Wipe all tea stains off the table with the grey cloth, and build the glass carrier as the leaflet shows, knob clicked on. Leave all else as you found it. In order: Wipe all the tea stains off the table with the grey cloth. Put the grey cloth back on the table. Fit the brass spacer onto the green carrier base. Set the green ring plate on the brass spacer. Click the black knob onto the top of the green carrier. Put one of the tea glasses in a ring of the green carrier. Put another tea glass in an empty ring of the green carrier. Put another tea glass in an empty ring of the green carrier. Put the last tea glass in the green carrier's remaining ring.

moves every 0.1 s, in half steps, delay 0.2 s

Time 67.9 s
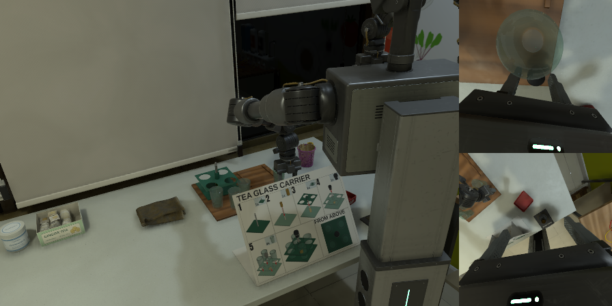C526 R624609582500600500600500506110e679510558 L551721601500600500597500525054e504622578

hold
hold
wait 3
L500470500
L500438500
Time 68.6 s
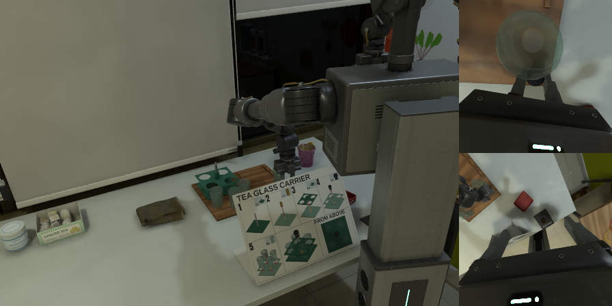C526 R624609582500600500600500506110e679510558 L551722602500600500597500525032e504622578

L500418500e485444510
L502414499e489438512
L497410499e489426512
L488416501e488412511
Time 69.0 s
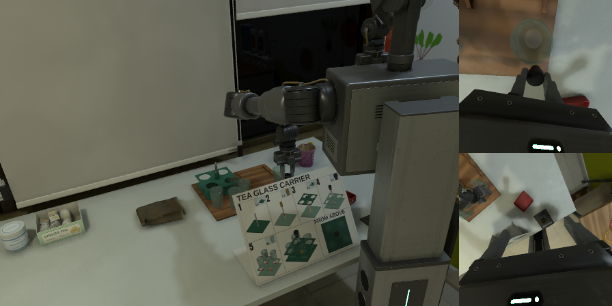C526 R624609582500600500600500506110e679510558 L551709602500600500597500525032e501616579

L467424505e474412498
L442436511e458436481
L417458513e442462465
L402480516e439476457
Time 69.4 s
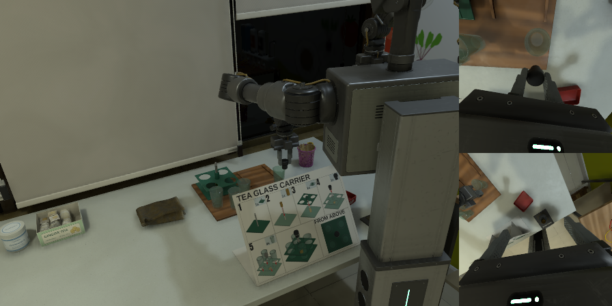C526 R625610583500600500600500506110e679510558 L546691602500600500597500525032e498598581

L391490518
L395490521
L399492518501500502500
L399490518
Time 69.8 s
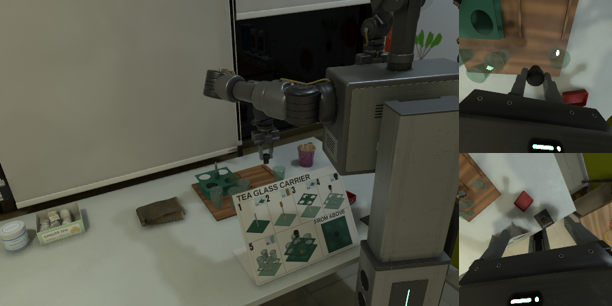C526 R624609582500600500600500506110e679509558 L528687605500600499597500525032e485592572

L396490518
L396490518
L396490518
L397490519
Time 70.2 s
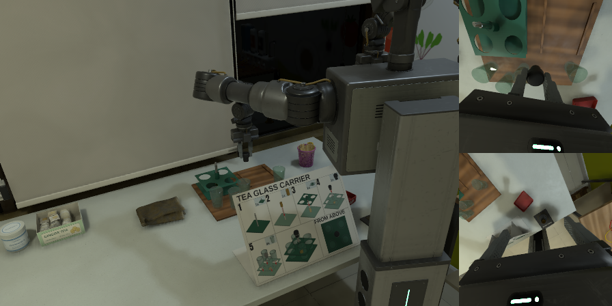C526 R625609582500600500600500506110e679510558 L506685609500600500597500525032e476590563

L397490519e489488488
L403492518
L427506514
L452520508
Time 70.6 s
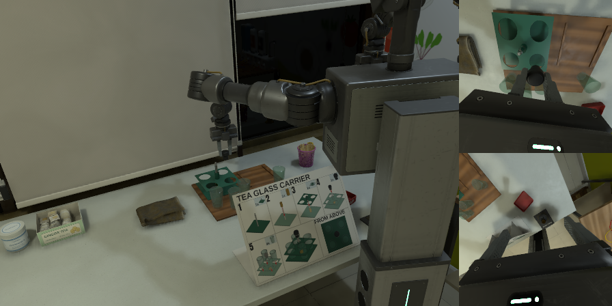C526 R624609582500600500600500506110e679510558 L481683613500600500597500525032e472589559

L476518504501500502500
hold
hold
L502498499
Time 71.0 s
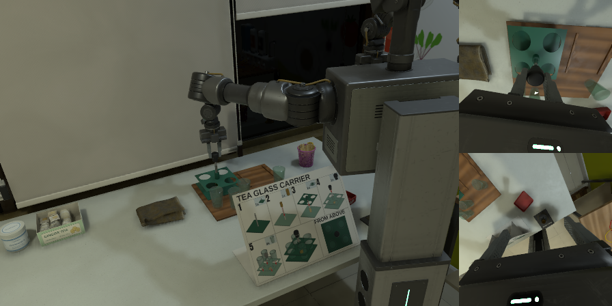C526 R624609583500600500600500506110e679510558 L472686615500600500597500525032e473590559

hold
hold
hold
L501502502
L501506502
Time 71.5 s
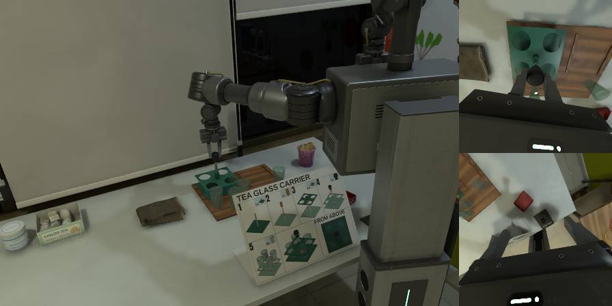C526 R624609582500600500600500506110e679510558 L473686615500600500597500525032e473590559

L501510502499500498500
L500512500
L500510500
L500510500
